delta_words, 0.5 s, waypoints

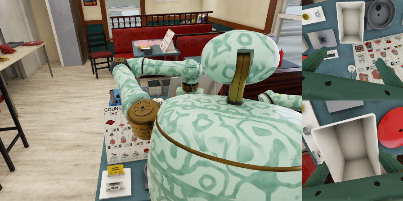R 518 659 829, 0 100 1, -11 -1 99, 100. L 149 486 788, 0 100 0, -96 0 29, 110. Base. Camera 778, -2 46 89, 100 4 0

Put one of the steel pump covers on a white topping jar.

R up 58 near 1 tipaway 0 close 10 L right 10 down 8 away 2 close 40 B500500500
